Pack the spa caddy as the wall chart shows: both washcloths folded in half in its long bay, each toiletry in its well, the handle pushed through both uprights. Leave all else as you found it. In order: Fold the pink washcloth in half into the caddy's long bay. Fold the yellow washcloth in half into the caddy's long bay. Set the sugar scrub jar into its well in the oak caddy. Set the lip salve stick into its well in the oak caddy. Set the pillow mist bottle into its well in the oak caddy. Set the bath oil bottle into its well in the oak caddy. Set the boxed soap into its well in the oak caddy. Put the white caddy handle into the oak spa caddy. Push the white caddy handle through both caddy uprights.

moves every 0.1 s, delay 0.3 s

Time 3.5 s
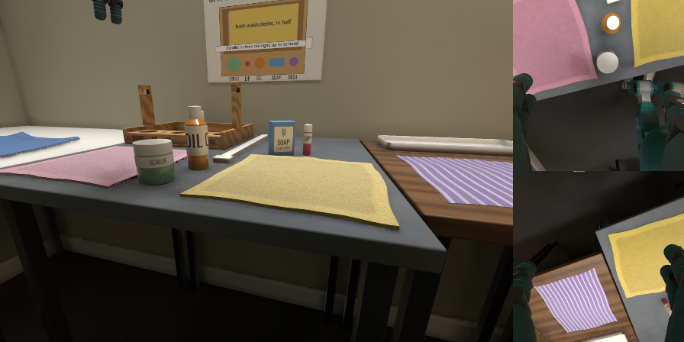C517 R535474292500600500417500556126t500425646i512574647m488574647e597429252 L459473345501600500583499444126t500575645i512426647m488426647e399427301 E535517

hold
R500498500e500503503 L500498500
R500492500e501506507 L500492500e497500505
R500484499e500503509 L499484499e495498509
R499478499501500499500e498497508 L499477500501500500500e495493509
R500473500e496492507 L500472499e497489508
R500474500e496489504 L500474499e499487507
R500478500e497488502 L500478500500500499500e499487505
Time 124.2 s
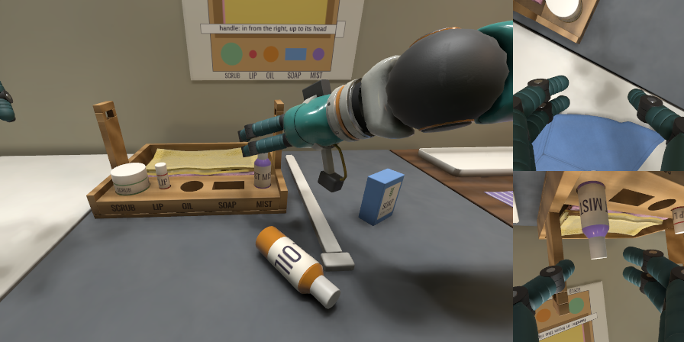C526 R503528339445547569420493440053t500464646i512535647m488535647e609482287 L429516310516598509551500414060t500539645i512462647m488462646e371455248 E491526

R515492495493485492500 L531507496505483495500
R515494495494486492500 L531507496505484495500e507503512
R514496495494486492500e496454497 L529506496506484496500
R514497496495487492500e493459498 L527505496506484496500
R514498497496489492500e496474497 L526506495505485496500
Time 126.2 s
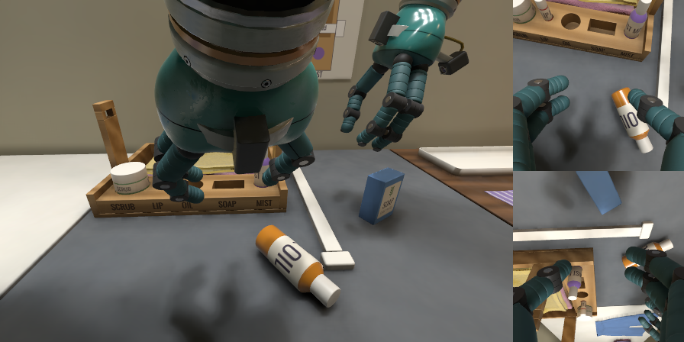C526 R537522329470595494513498401055t500463646i512535647m488535647e609444286 L497528299485577562597500523060t500539645i512462647m488462646e441470290 E491526

R515508497504485490500 L522522496505484502500e551502487
R513510497505485491500 L515523498505486502500e540506487
R508512498505486492500 L508519499503491501500e526502490
R504515498504488493500 L502515499501497501500e515498494
R501512499503493495500 L500507501e506496497
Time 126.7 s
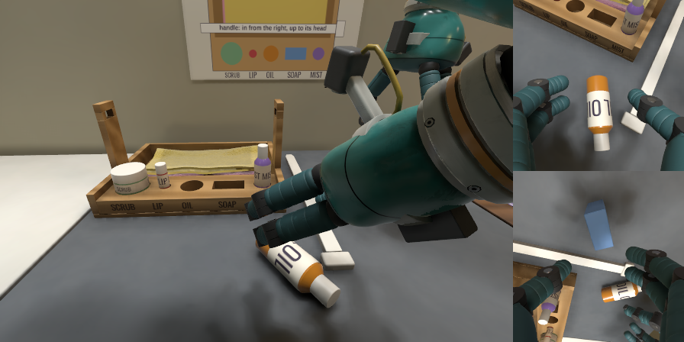C526 R546525327490599495541499409055t500463646i512535647m488535647e608443286 L511537297461568562585500553060t500539645i512462647m488462646e471469284 E491526

R500512499502497498500 L500503500
hold
R500502499500500500500
R500500500
hold
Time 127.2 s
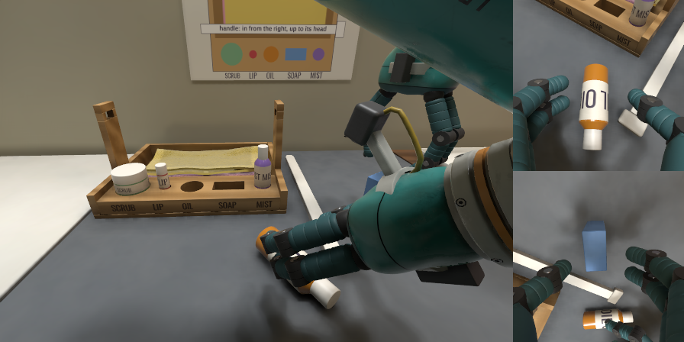C526 R548532327500600500554500416055t500463646i512535647m488535647e606445288 L513543297457566562582500557060t500539645i512462647m488462646e475469282 E491526

L500501500t500495500i500505500m500505500
L499505500t500497500i500502500m500502500e502499500
L498509500t500493499i500505499m500505499e504498499
L497513500t500499500i500501500m500501500e506497498
L498516500t500495500i500505500m500504500e508496496
L499517499t500500501i500500501m500500501e508499496
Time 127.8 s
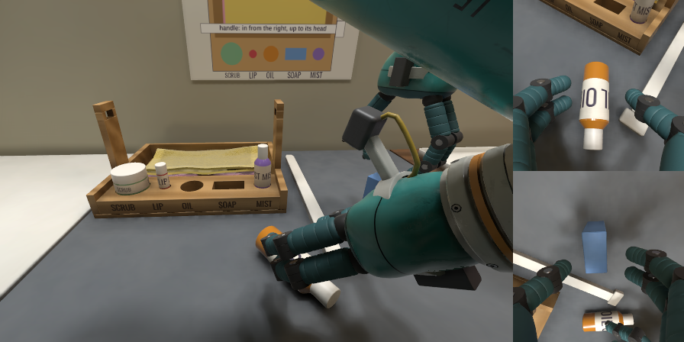C526 R548532327500600500554500416055t500463646i512535647m488535647e606445288 L512545297457566561582500557053t500536645i512465646m488465646e476468282 E491526

L500514500i500501500m500501500e506501496
L500512500t500502500i500499500e504504497
L500508500
L500505499
hold
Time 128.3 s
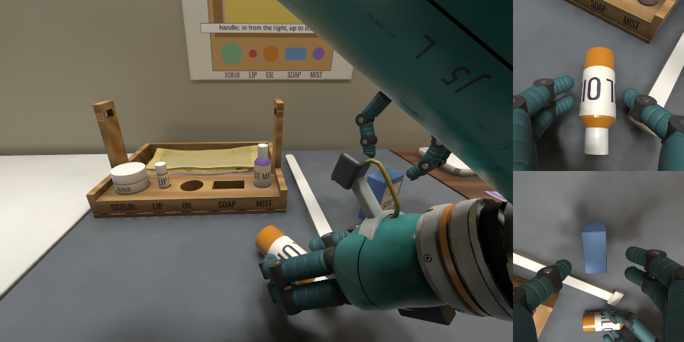C526 R548532327500600500554500416055t500463646i512535647m488535647e606444288 L511552297457566562582500557049t500534646i512467647m488467646e480468280 E491526

hold
Lt500495500i500505500m500504500
hold
Lt500495500i500505500m500504500
Lt500495500i500505500m500504500
Lt500495500i500505500m500504500
Lt500495500i500505500m500504500
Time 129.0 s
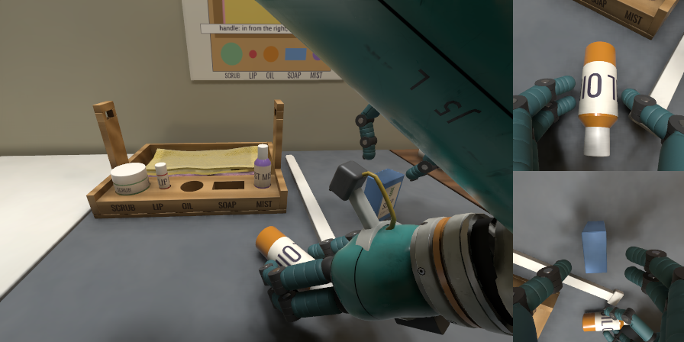C526 R548532327500600500554500416055t500463646i512535647m488535647e606445288 L511554297457566561582500557043t500531645i512470647m488470646e480469280 E491526

Lt500495500i500505500m500504500
Lt500501500i500505500m500504500
Lt500498499i500502499m500501500
Lt500493498i500504499m500503499
Lt500487496i500506498m500505498
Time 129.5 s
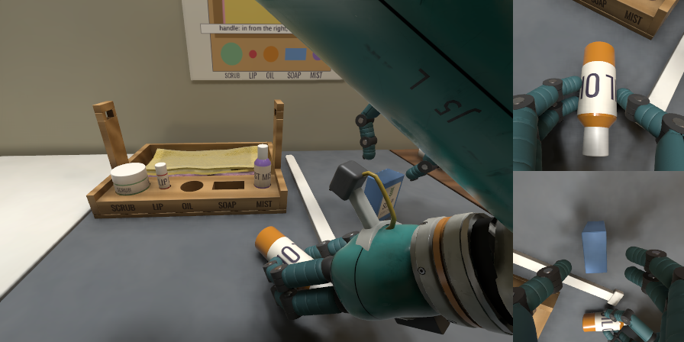C526 R548532327500600500554500416055t500463646i512535647m488535647e606445288 L511554297457566561582500557033t500526646i512476647m488474646e480469280 E491526

Li500507498m500507498
L500499500t500489497i500508498m500508498
L500494500
L500486500500500499500
L500476500498498498500
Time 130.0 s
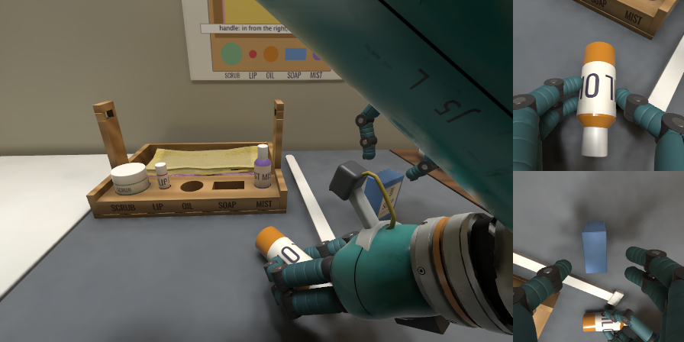C526 R548532327500600500554500416055t500463646i512535647m488535647e606445288 L511554297457566561582500557031t500524645i512477647m488475646e480469280 E491526

L499470501496496497500
L498472503493493495500
L496476506491490492500
L493481509490488491500
L490484511490488491500
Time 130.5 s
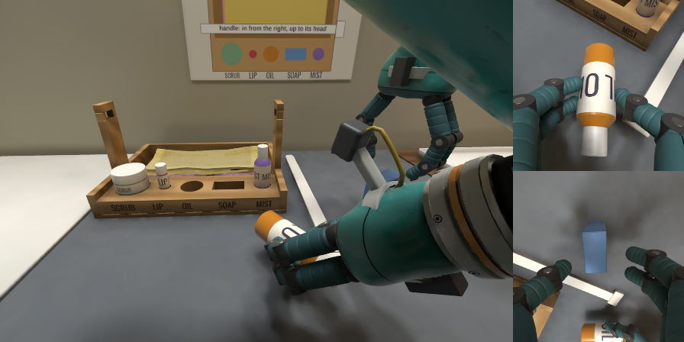C526 R548532327500600500554500416055t500463646i512535647m488535647e606445288 L511543297457570557580500561031t500524645i512477647m488475646e474461283 E491526

L488487513491488490500
L487489514491489490500
L485491515492489490500
L485493515492488489500
L485493515493488489500
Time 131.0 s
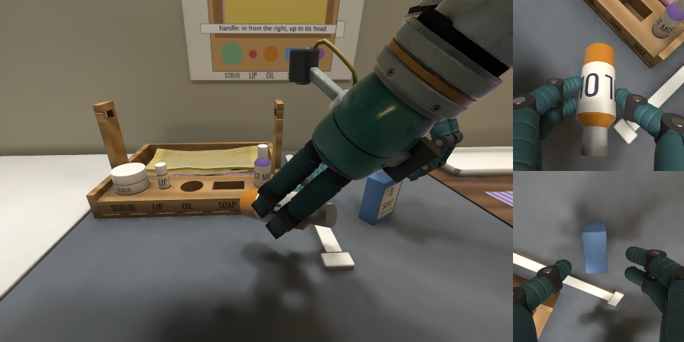C526 R548532327500600500554500416055t500463646i512535647m488535647e606445288 L506534302461586533564500577031t500524645i512477647m488475646e458457288 E491526

L485493515493489488500
L485492515494489488500
L484493515494488488500
L485493515495488488500
L484493515496489487500
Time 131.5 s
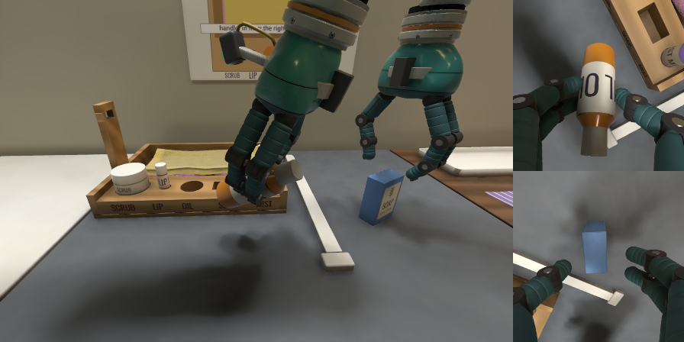C526 R548532327500600500554500416055t500463646i512535647m488535647e606445288 L499531310476596512546500589031t500524645i512477647m488475646e439458290 E491526

L485492514496489487500
L484493514496489487500
L484494514497488487500
L484494514498488487500
L485494514498489487500
